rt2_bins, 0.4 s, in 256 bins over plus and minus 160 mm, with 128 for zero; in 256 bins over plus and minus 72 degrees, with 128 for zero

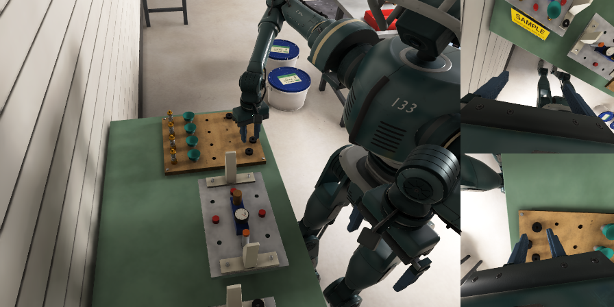R 242 -339 89, 0 7 -100, 100 1 0, 38. L 315 259 353, 0 0 -100, 0 -100 0, 110. Base. Camera 675 425 902, -30 -63 -72, -91 41 2

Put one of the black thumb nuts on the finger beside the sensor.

0 125 125 88 123 128 131 168 128 128 128 128 128 128 0 128 128 128
